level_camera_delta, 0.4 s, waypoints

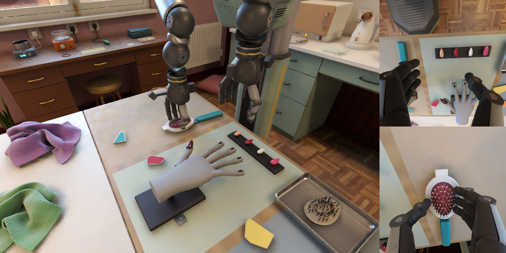R -49 418 589, -2 100 2, -42 -3 91, 46, tips 0 -33 144, 23 30 146, 0 30 146, -23 28 146. L 136 318 509, -2 100 1, 42 2 -91, 92, tips 0 55 145, 23 -54 146, 0 -55 147, -23 -54 147. Base. Camera 1252, -2 61 79, 100 3 0

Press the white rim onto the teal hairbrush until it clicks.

R500517502500500500498t500500501i500501500m500499500r500502501 L499500499501501500501t500500500i500500500m500500500r500500500 B500500500
